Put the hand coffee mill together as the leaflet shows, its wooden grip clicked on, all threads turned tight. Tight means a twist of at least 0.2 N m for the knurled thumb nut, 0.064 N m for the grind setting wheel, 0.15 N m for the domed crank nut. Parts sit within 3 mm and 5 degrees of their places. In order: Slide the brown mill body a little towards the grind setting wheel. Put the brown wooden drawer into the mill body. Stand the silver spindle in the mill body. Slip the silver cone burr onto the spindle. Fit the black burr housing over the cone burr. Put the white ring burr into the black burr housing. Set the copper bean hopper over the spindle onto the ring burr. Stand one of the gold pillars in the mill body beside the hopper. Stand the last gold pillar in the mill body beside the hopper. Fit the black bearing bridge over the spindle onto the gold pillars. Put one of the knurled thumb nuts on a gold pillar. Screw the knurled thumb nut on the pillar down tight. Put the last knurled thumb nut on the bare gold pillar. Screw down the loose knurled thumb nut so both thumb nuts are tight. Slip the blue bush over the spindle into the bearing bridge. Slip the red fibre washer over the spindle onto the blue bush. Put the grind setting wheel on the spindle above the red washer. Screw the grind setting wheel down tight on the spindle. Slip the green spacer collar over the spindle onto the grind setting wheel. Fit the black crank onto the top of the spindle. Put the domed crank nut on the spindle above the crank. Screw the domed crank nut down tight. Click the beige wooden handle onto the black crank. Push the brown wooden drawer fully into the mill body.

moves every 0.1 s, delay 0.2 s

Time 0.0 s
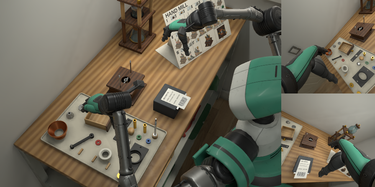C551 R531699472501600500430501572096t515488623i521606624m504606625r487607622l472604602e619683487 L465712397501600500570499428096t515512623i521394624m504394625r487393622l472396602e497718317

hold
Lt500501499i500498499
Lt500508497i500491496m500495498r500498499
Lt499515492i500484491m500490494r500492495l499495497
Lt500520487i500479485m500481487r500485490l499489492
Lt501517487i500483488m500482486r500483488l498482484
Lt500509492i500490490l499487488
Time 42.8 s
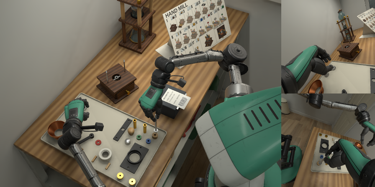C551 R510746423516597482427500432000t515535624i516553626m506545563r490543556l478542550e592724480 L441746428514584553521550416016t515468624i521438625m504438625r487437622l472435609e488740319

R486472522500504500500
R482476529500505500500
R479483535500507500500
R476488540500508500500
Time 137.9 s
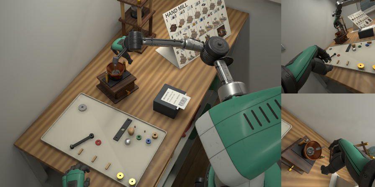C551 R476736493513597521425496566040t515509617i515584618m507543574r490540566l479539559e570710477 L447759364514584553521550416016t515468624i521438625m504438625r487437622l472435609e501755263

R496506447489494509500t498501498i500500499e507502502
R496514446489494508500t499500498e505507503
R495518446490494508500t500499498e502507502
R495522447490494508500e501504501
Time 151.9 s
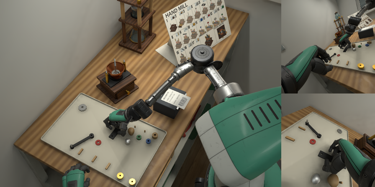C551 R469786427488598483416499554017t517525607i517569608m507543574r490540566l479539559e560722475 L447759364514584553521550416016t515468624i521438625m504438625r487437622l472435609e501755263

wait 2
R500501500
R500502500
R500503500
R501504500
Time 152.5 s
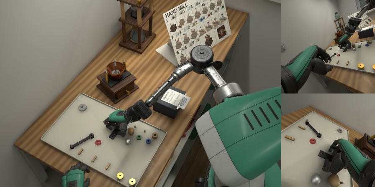C551 R468787427488598483416499554017t517525607i517569608m507543574r490540566l479539559e560722475 L447759364514584553521550416016t515468624i521438625m504438625r487437622l472435609e501755263

R501504500
R501503500
R500503500
R500503500
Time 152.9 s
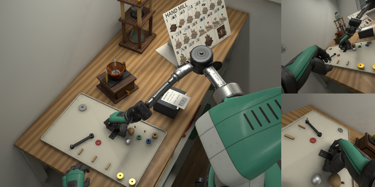C551 R469788427488598483416499554017t517525606i517569608m507543574r490540566l479539559e559723475 L447759364514584553521550416016t515468624i521438625m504438625r487437622l472435609e501755263

R500499500
R500499500
hold
hold
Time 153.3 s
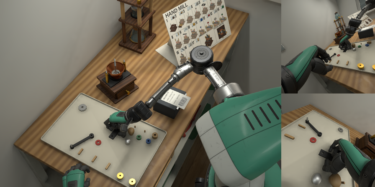C551 R469788427488598483416499554017t517525606i517569608m507543574r490540566l479539559e559723475 L447759364514584553521550416016t515468624i521438625m504438625r487437622l472435609e501755263

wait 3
R500499500t500503500i500497500
Rt500505500i500495500
Ri500495500
Ri501495500
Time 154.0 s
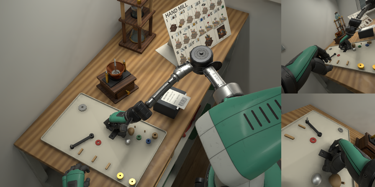C551 R469788427488598483416499554013t517527607i517567608m507543574r490540566l479539559e559723475 L447759364514584553521550416016t515468624i521438625m504438625r487437622l472435609e501755263

Rt500497500i501495500
Rt500499499i500498499
Rt500502498i500497498m500500499r500501498l500500499
Rt500504498m500500497l500500498
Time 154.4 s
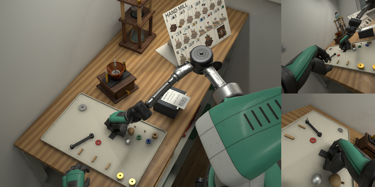C551 R469788427488598483416499554011t517526607i518562608m507543574r490540566l479539559e559723475 L447759364514584553521550416016t515468624i521438625m504438625r487437622l472435609e501755263

Rt501505499i501497499r500500497l501500497
Ri501495498m500500497r500500497
Rt500505498i501494498m500500497r500500497l501501498
Rt500506498i501493497m500500497l500501498
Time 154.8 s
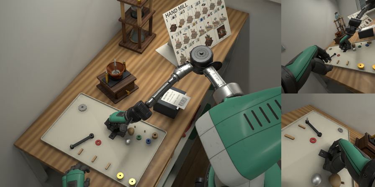C551 R469788427488598483416499554010t518529606i518563608m507543571r490540563l479539557e559723475 L447759364514584553521550416016t515468624i521438625m504438625r487437622l472435609e501755263

Rt500506497i501492497m500500497r500501498
Rt500507497i501491496r500501498l500501498
R498500501m500501498r500501498
R496500503t500508497i502490496m500501498r499501498l500501498
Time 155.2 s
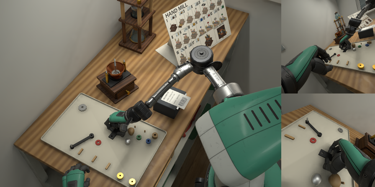C551 R469788427488598483416499554010t518529607i518564608m507543567r490541560l479540554e559723475 L447759364514584553521550416016t515468624i521438625m504438625r487437622l472435609e501755263

R494500504t500509496i502490495m500501498r499501498
R493500504
R493500504i502490495m500500498r500501498l500500498
R494500504
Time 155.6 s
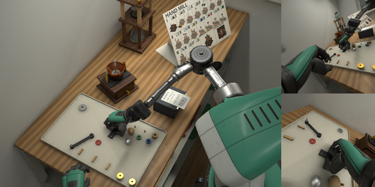C551 R467788428488598483416499554010t518529607i518563608m507545565r490542558l478541553e559723475 L447759364514584553521550416016t515468624i521438625m504438625r487437622l472435609e501755263

hold
Rt500507497i501492497
Rt500502499i500497499
Rt500499500i500501500m500500501l500500501
